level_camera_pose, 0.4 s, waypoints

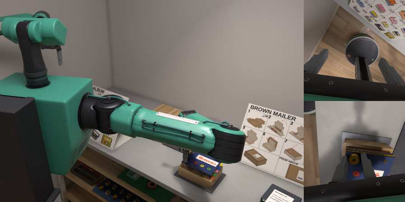R 157 796 1012, 0 100 0, 33 0 94, 28. L -514 423 1300, 0 100 0, 98 0 -22, 110. Base. Camera 893, 0 44 90, 100 0 0
R539699503500600500533500594028 L371606575500600500598500478110 B500500500

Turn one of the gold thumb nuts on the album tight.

R539699503500600499575500566012 L372606575500600500598500478110
